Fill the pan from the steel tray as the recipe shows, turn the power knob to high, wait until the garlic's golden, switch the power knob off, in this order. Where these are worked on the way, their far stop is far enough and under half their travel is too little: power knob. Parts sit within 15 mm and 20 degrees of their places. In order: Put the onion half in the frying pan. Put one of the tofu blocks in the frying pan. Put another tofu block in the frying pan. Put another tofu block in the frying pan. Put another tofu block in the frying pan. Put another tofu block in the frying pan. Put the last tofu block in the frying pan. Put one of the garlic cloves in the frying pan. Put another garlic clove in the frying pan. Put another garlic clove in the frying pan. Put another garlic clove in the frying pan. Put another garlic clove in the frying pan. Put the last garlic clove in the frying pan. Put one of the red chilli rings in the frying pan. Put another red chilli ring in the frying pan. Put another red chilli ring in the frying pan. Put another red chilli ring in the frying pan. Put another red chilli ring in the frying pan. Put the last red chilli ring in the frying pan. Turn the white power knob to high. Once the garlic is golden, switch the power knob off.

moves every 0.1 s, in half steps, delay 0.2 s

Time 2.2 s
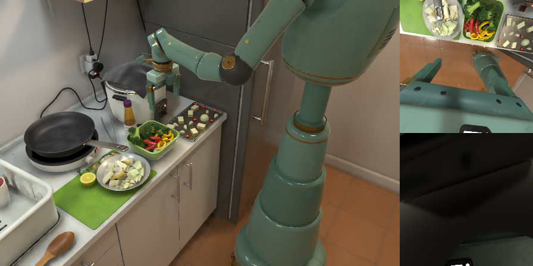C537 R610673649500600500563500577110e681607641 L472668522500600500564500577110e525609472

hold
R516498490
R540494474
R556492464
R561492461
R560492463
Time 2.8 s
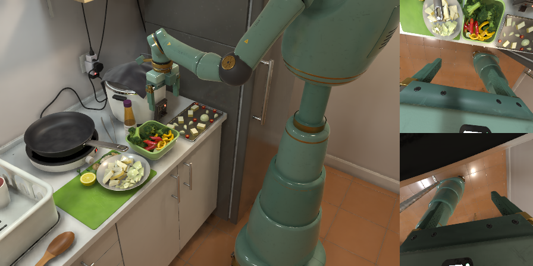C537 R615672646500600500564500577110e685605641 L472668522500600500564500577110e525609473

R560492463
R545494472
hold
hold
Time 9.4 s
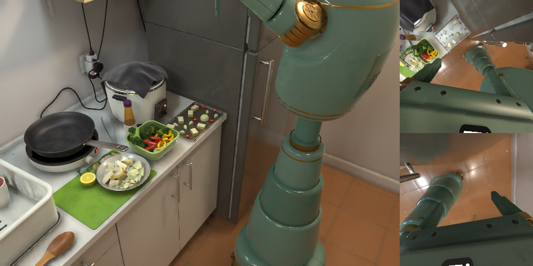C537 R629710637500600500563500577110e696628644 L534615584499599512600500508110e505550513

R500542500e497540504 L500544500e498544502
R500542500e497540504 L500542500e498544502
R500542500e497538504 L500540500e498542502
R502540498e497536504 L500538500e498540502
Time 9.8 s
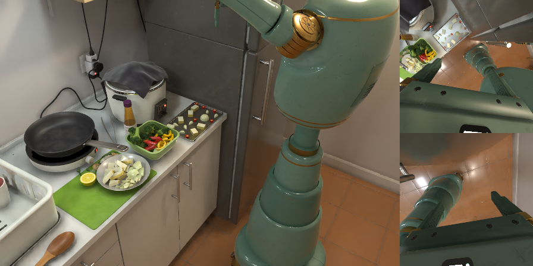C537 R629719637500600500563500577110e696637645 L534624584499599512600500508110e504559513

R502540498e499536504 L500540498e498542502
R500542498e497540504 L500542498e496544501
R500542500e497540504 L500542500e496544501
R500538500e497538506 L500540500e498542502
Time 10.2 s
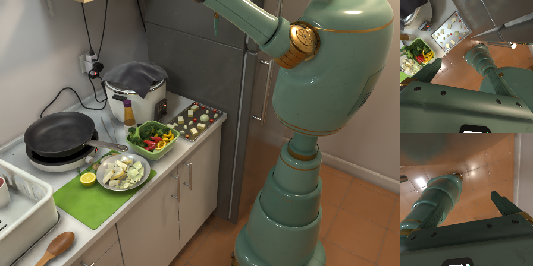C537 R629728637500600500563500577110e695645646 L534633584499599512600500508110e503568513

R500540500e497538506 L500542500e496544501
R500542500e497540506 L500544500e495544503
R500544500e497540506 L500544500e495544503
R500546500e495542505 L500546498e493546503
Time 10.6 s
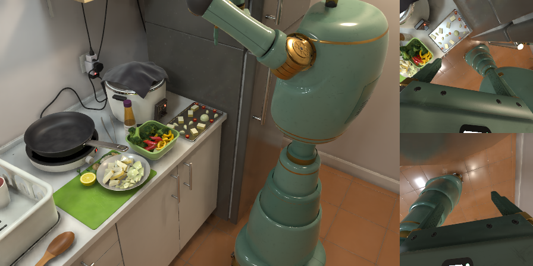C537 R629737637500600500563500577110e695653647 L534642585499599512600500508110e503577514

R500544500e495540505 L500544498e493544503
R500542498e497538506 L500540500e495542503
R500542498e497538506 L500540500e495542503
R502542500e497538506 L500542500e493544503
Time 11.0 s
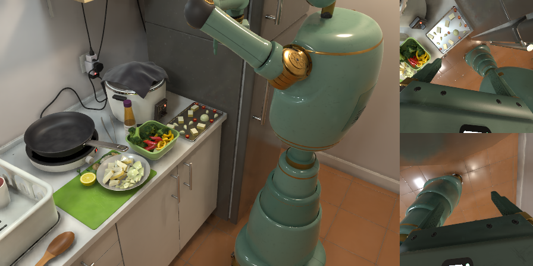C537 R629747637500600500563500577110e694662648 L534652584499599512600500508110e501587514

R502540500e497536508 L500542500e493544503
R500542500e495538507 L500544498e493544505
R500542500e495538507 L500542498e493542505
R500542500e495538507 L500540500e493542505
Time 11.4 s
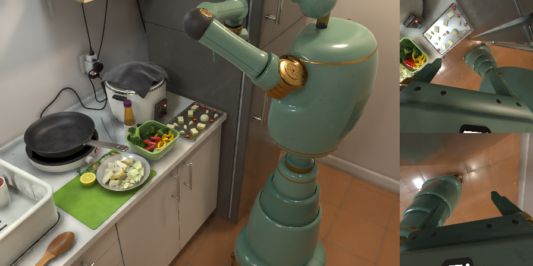C537 R629756637500600500563500577110e694670650 L534661585499599512600500508110e500596515

R500540498e495536509 L502540500e493542505
R500536498e494532511 L502536500e493540503
R500528500e494526513 L500528498e496534501
R500522500e495520509 L500522498e496526501
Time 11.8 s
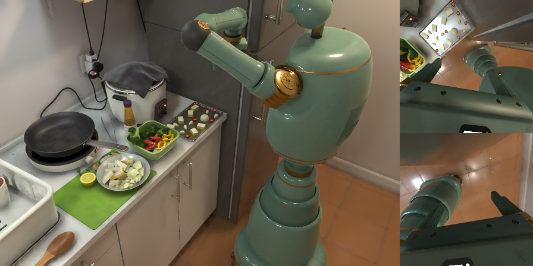C537 R629765637500600500563500577110e693678651 L534670585499599512600500508110e499605516

R500516500e497512506 L502514498e498516502
Re498506502 L502508500
hold
hold
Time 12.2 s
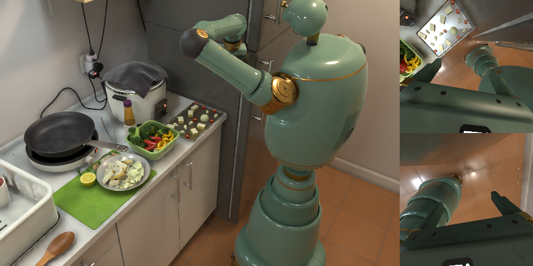C537 R629770637500600500563500577110e692682653 L534675584499599512600500508110e498611516

hold
L500500498
B500503498
B500510492
B500519485
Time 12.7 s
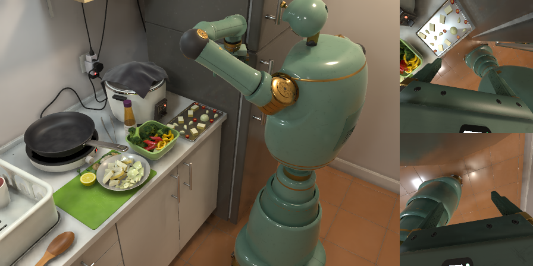C537 R629770637500600500563500577110e692682654 L534675584499599512600500508110e498611516

B501527479
B501534474
B501541469
B502547464
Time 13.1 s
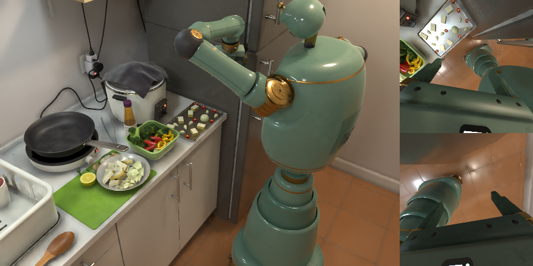C537 R628770631499600500567500575110e691682645 L531675582499599512600500504110e492611515

B502553459
B502556457
B503559455
B503560454
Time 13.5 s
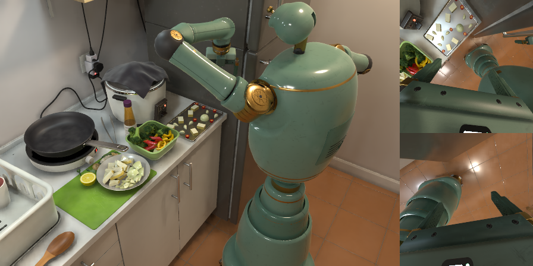C537 R623770614500600500574500567110e688682622 L522675576501599512600500494110e476611514

B503560453
B503559454
B502557457
B502553460
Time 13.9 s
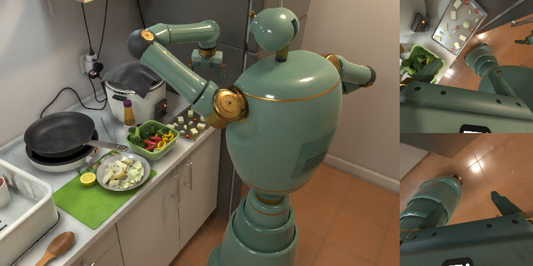C537 R615770594500600500583500557110e680682592 L509675570502599512598500480110e455611514

B502547464
B501541468
B501535473
B500527479
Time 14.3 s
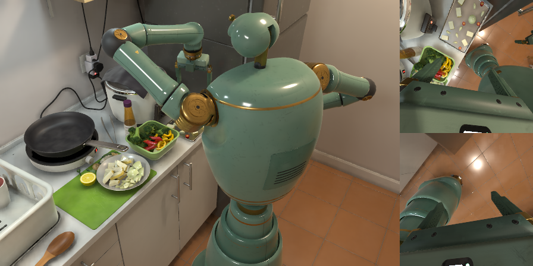C537 R605770577500600501589500546110e669682567 L497675565504599512595500468110e437611517

B500519486
R502502500 B500510493
hold
hold
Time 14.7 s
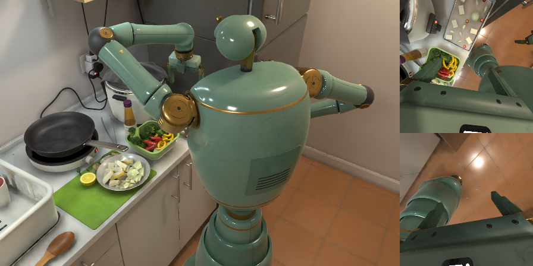C537 R599770568500600501592500540110e662683554 L490675564505599511593500462110e427611519

hold
hold
hold
hold
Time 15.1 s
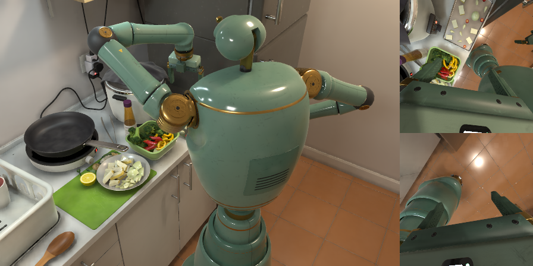C537 R599770567500600500592500540110e662683554 L491675564504599511592500462110e427611520

hold
R500504500 L500504500
R500518498e499514508 L498518500e497520506
R500534498e498526516 L500536500e495538509
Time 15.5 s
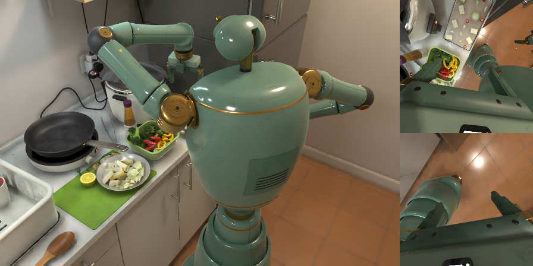C537 R599770567500600500592500540110e662683554 L490675564504599511592500462110e427611520

R500546500e498538516 L500548502498500500500e494548511
R500552502e496542514 L500552502e494548513
R500552500e496542514 L500552498e492548513
R500542498e498536514 L500544498e493542509
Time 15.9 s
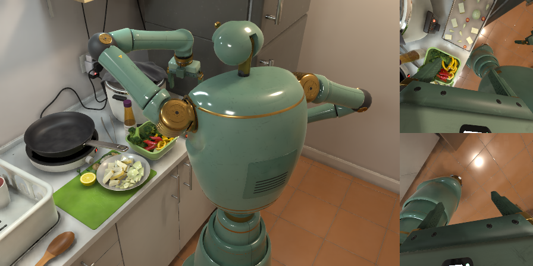C537 R599777567500600500592500540110e661688556 L490683564505599511592500462110e426618521

R500528500e499524518 L500528498502500500500e495534503
R500512500e500510514
hold
hold
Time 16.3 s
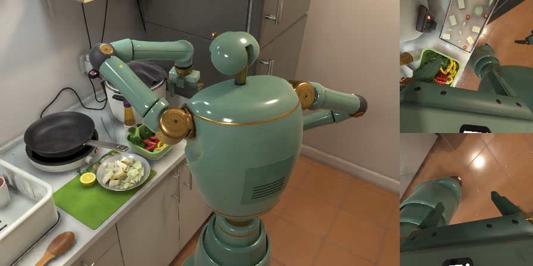C537 R599787567500600500592500540110e661696559 L490692564504599511592500462110e425627523

hold
L500502500
L502502502
R500500500 L506512511500494500500
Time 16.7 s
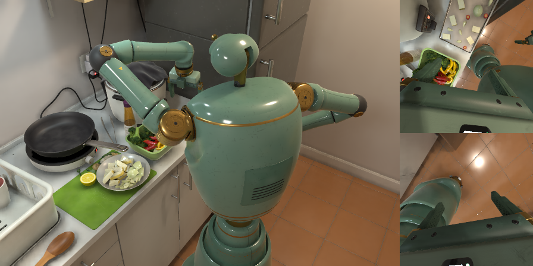C537 R599787567500600501592500540110e661696559 L490692564504599511592500462110e425628523

L513526524498488502460
L520540539496484501460
L525550548496482501460
L528558555496478499478
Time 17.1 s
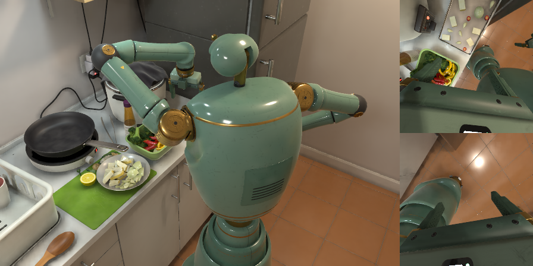C537 R598787567500600501592500540110e661696559 L492695566503599511594500466102e427628527

L529564561496476499500
L531566565496474501500
L533566566496474501500
L535564566496474499500
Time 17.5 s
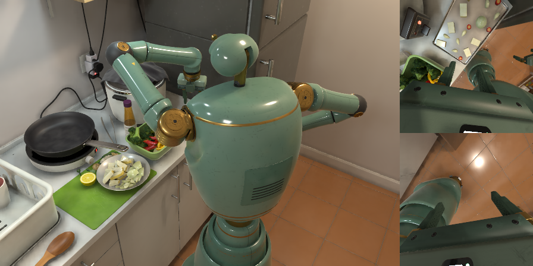C537 R599787567500600501592500540110e661696559 L498707578502600507598500481049e436633540

L533564564496474499500
L531560561498476500500
L530554559498478500500
L525544548498482500500
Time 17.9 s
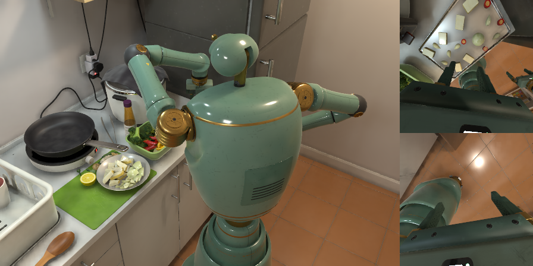C537 R599787568500600500592500540110e661696559 L505721592500600502600500500049e448641553

L521536538500486498500
L513528524500488498500
L506522515
L503512507500496500500
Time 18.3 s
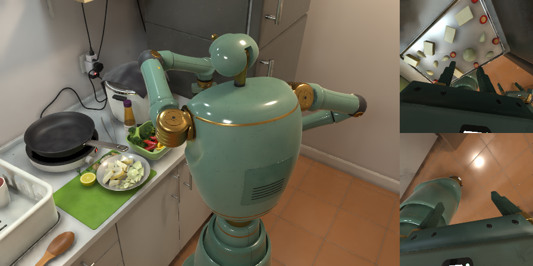C537 R599787568500600500592500540110e661696560 L511731603500600500599500514049e458650560

hold
hold
hold
hold
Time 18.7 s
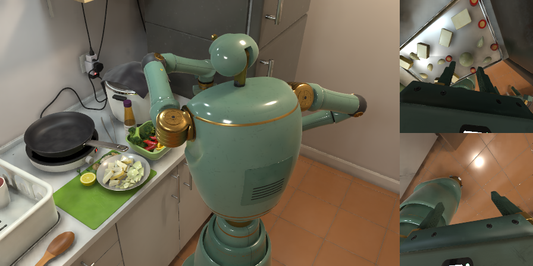C537 R599787568500600500592500540110e661696559 L511734605500600499598500518049e460653561

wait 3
L498498498
hold
hold
L500500500
L500502500500498500500
L500516500500486500500
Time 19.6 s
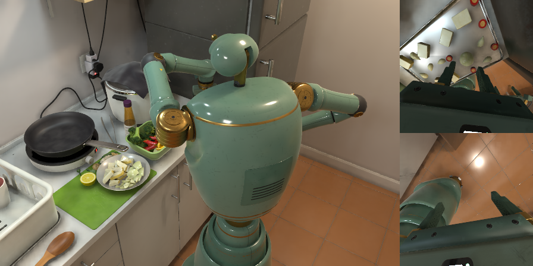C537 R599787568500600500592500540110e661696559 L511734604500600500598500518049e460652561

L500530500500474500500
L500534500500480500500
L500528498
L500516498
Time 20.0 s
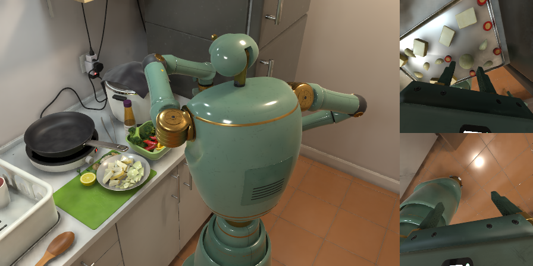C537 R599787568500600500592500540110e661696559 L511738605500600499596500529049e460654562

L500504500
hold
hold
hold
L498502498
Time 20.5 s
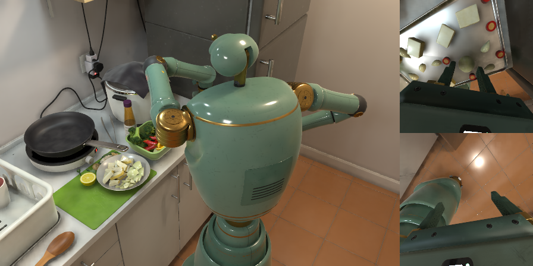C537 R599787568500600500592500540110e661696559 L511741605500600499595500530049e461656562

L498504498
L500504498
L500504500
L500504500
hold
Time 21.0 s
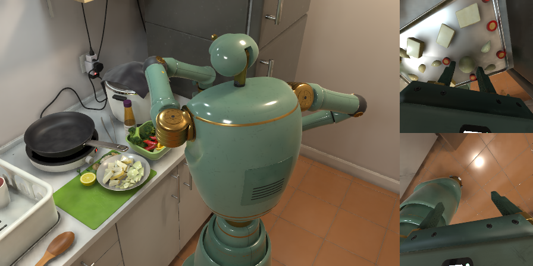C537 R599787568500600500592500540110e661696559 L511742605500600500595500530049e461656562

L500502498
L500504498
hold
L500502500
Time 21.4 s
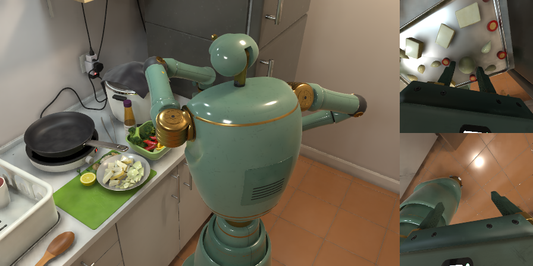C537 R599787568500600500592500540110e661696559 L511743604500600499595500530049e461657562

L500504500
hold
L500502500
L500502500
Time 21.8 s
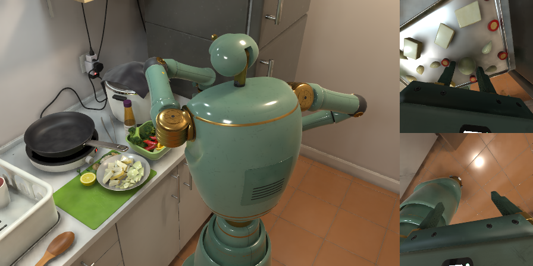C537 R599787568500600500592500540110e661696559 L511744604500600499595500530049e461658563

L500504498
L500504498
hold
L500502500
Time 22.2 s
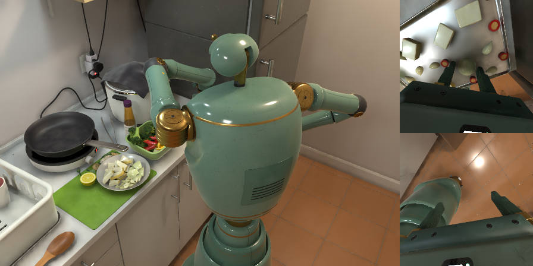C537 R599787568500600500592500540110e661696559 L511745604500600499595500530049e461658563

L500504500
hold
L500502498
L500504498
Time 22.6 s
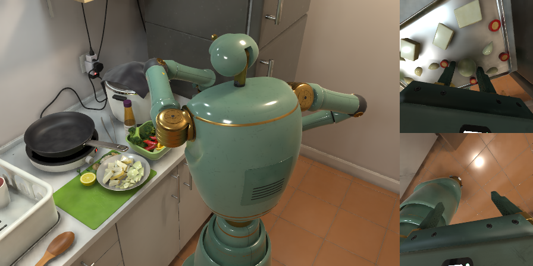C537 R599787568500600500592500540110e661696559 L511746605500600500595500530049e461659563

L500506498
L500500498
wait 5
L498496500
L498494500500500500488
hold
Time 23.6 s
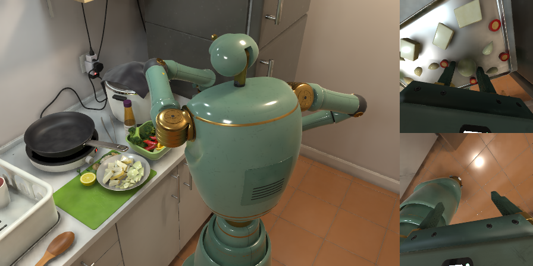C537 R599787568500600500592500540110e661696559 L511746605500600500595500530049e461659563

hold
hold
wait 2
L502478498
L501456496
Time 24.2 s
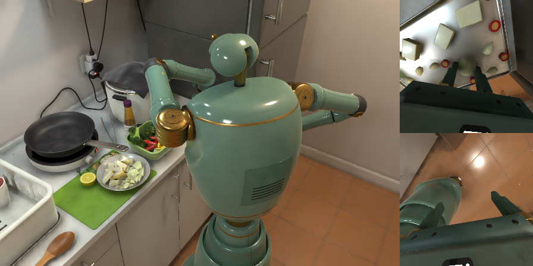C537 R599787568500600500592500540110e661696559 L511745605500600500595500530039e461659563

L488440484
L473438466
L453438450
L439442438
